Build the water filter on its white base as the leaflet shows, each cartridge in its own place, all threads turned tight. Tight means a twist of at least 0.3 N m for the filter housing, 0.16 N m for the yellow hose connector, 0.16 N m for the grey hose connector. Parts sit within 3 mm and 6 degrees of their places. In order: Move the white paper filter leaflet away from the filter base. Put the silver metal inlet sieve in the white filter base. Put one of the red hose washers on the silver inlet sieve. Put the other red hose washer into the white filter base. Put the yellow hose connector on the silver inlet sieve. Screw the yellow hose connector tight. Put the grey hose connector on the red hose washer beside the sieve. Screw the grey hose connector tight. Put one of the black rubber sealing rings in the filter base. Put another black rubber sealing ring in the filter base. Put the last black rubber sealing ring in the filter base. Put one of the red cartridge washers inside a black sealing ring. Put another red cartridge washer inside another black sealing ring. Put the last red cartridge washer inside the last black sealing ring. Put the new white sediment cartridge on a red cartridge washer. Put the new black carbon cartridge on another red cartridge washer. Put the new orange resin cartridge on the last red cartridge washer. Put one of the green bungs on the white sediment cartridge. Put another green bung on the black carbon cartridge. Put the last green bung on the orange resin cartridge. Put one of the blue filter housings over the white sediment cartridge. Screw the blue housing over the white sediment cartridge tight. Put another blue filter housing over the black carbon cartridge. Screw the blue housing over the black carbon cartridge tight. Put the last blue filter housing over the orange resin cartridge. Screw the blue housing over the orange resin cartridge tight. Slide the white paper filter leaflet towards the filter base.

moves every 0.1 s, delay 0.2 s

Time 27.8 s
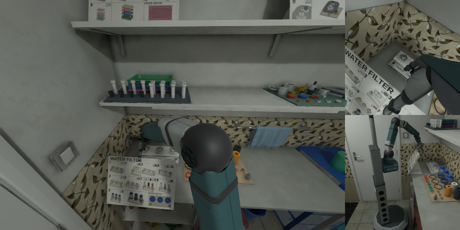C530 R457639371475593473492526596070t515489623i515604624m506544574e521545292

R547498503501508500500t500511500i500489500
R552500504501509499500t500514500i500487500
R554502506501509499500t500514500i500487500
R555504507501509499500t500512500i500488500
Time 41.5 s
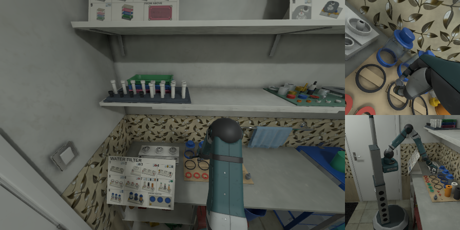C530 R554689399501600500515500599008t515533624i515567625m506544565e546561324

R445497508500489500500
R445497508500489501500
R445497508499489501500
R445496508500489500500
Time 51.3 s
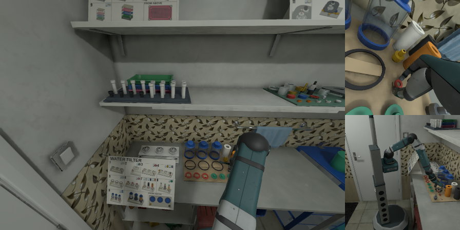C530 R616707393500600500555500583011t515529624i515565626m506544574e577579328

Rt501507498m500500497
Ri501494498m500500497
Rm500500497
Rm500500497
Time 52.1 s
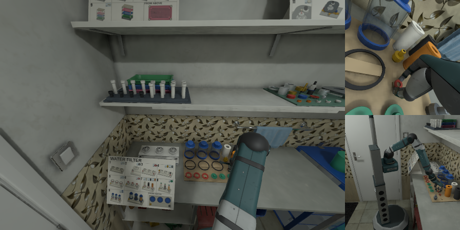C530 R616707393500600500555500583009t515529624i516563625m507544568e577579328

R491479501500499500500m500500497
R481481502500497500500
R468483505500494500500
R457486506500492500500
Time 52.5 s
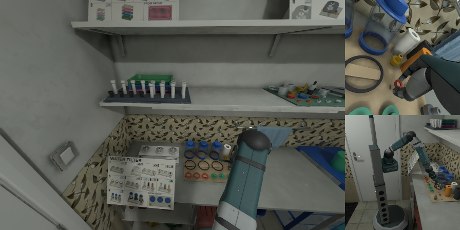C530 R613700393500600500554500584009t515529624i516563625m507544565e575575326

R451489507500491500500
R448492507499490501500
R447494507499490501500
R446494508500490500500
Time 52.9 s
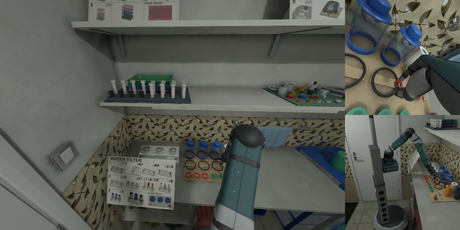C530 R595694395501600501543499590009t515529624i516563625m507544565e566568325

R445494508500489500500
R446494508500489500500
R446495508500489501500
R445495508500489501500
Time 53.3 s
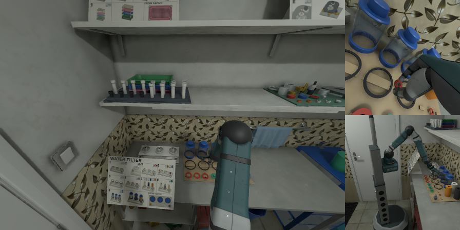C530 R572692398501600500528500596009t515529624i516563625m507544565e556564325

R445496507500489501500
R445496507500489500500
R445496507500488500500
R445495507500489500500
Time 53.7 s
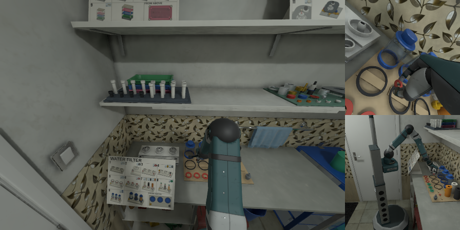C530 R550690401500600500512500599009t515529624i516563625m507544565e546562325

R445495507500489501500
R445496507500489501500
R444496507500489500500
R445496507500489500500
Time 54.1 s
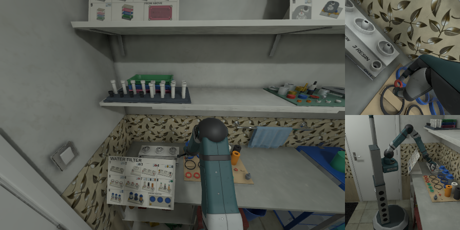C530 R527688404500600500494500600009t515529624i516563625m507544565e536562326

R445496507500490501500
R445496506500490501500
R446496506500490501500
R446497506500491501500
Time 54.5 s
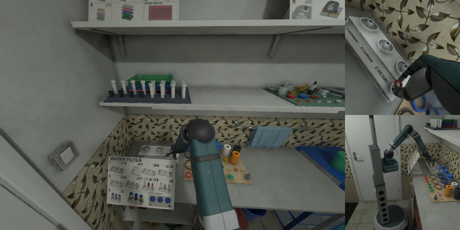C530 R504686407500600500479500598009t515529624i516563625m507544565e526564326

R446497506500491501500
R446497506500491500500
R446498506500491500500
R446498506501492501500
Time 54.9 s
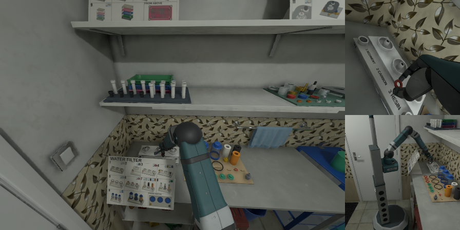C530 R481685410500600500465501594009t515529624i516563625m507544565e517567327

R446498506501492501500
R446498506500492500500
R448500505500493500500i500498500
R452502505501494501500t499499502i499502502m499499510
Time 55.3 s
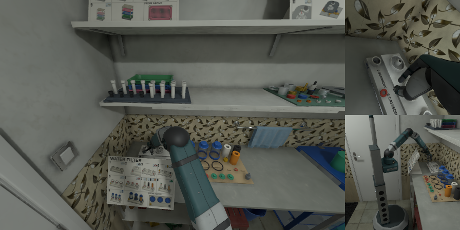C530 R458684413501600500453500588002t516534623i516558624m507544564e507574329

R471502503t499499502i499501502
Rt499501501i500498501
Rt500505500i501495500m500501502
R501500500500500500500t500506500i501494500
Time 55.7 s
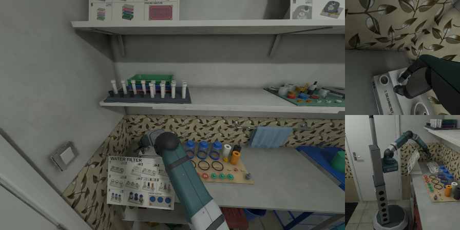C530 R442684415500600500447500585002t515534625i516559626m506543573e499581330

Ri500495500
R500500500t500500501i500501501
Rt499486503i498517503
Rt500470503i498535502
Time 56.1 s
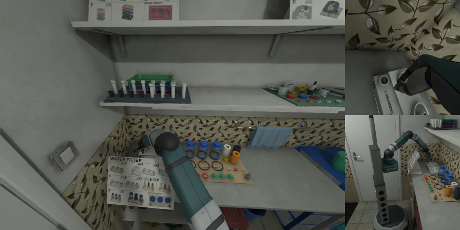C530 R442684415500600500447500585000t515539625i516554626m506544574e499582330

Rt501465500i499544497
Rt501464496
Rt500475495i501518496
Ri501510497
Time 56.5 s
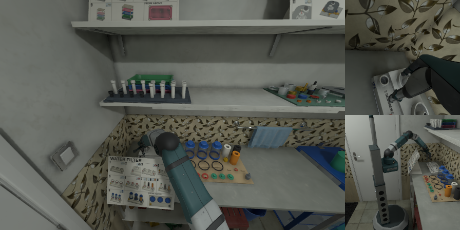C530 R442684414500600500447500585045t515508627i515592627m506544574e499581330

hold
hold
Rt500499500
hold
hold
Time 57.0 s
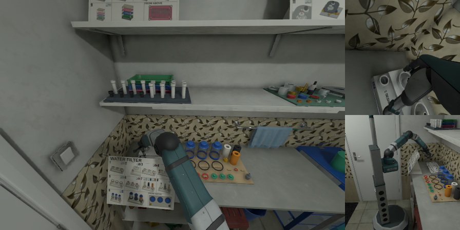C530 R442684415500600500447500585070t515488623i516602625m506544574e499581330

hold
R509503499t500503501i499496501
R519507497500501499500t500512501i499488500
R526513496499500497500i500489500
R530518496499499495500t500511500i500492497
R528519496499499496500t500509496i500490486
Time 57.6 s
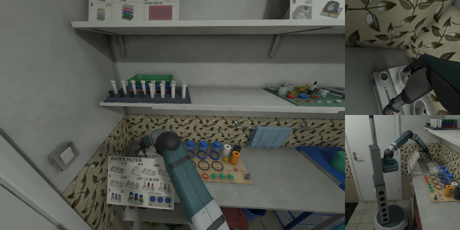C530 R446686414501600500448500585063t515492624i515596626m506544574e500580330

R524517496499500497500t500511489i501489483
R518513498499500498500t500512483i501491486
R512510499t501510486i502491494
R506506499t501511492i501492499
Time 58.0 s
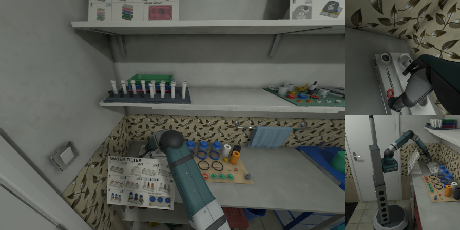C530 R458694412507600499447505585038t515508620i515580613m506544574e503580332

R502502500500501500500t500502500i500498500
Rt500507498i501492497m500500498
R501500500500500500500t500503499i500498500m500500501
Rm500500501
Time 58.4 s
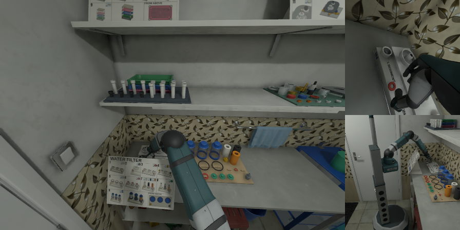C530 R461696412508600498448505585022t516520607i517571608m506544574e504581333

Rt501501500i500501501m500500501
R500501501t501505499i501494498m500500498
R500505500502498499500t500501500i500498500m500500499
R500510500504496499500i500502501m500500501
